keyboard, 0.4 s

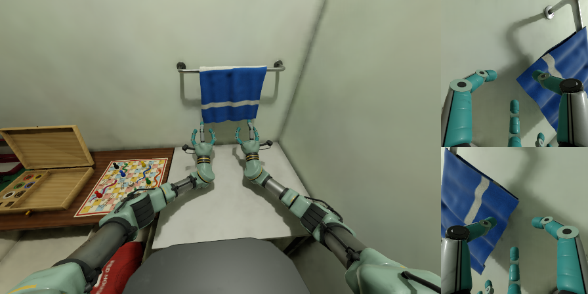R 136 413 633, -8 -43 90, -4 90 43, 69, tips 0 -43 147, 37 21 147, -37 21 146. L -88 413 614, -8 -43 90, 4 -90 -43, 70, tips 0 43 147, 37 -22 147, -37 -21 147. Base. Head -5 40. Camera 794, 0 65 76, 100 0 0

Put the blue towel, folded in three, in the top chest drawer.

R> d1 r5 s6 L> d1 r5 s6 B 1 1 0.0
